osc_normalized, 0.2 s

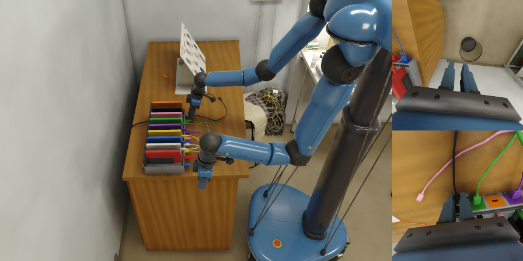R 613 -247 792, 24 5 -97, -18 98 0, 15. L 467 294 905, 12 2 -99, -11 99 1, 18. Base. Camera 342 1067 1915, 13 -72 -68, -99 -17 -1

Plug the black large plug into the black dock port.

[0.022, 0.003, -0.005, 0.000, 0.000, 0.000, 0.99, 0.000, 0.000, 0.000, 0.000, 0.000, 0.000, 0.62, 0.000, 0.000, 0.000]
